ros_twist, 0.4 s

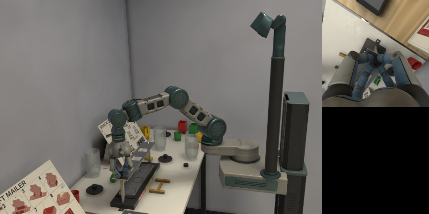R 591 339 177, 1 0 -100, 97 -24 1, 21, tips 0 -20 157, 20 0 157, 0 20 157, -20 0 157. Base. Camera 28 1516 851, 28 -92 -28, -96 -28 -4

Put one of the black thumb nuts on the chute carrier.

twist: {linear: {x: 0.000, y: -0.002, z: 0.000}, angular: {x: 0.02, y: 0.00, z: -2.19}}
gripper: {position: 0.007}
thumb: {thumb_x: 0.000, thumb_y: 0.000, thumb_z: 0.000}
index: {index_x: 0.000, index_y: 0.000, index_z: 0.000}
middle: {middle_x: 0.000, middle_y: 0.000, middle_z: 0.000}
ring: {ring_x: 0.000, ring_y: 0.000, ring_z: 0.000}
cmd_vel: {linear: {x: 0.000, y: 0.000}, angular: {z: 0.000}}
